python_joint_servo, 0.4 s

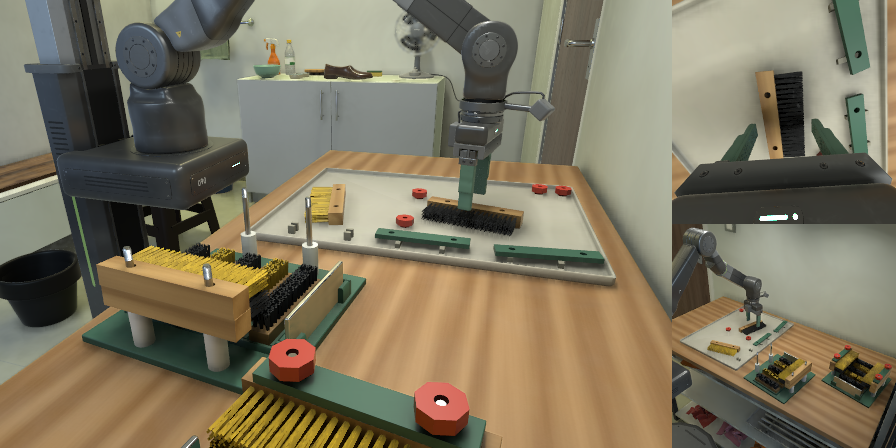R joints -2 59 66 0 55 14, 674 -43 54, 0 0 -100, -21 -98 0, 77. Torso joints 434. Base. Camera 693 -799 301, -30 88 -38, 95 32 -1
arm.servo_j([-0.035, 1.038, 1.144, 0.004, 0.961, 0.246])
arm.gripper.move(0.077)
torso.move(0.434)
base.move(0.000, 0.000, 0.000)

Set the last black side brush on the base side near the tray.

arm.servo_j([-0.035, 1.064, 1.144, 0.004, 0.934, 0.246])
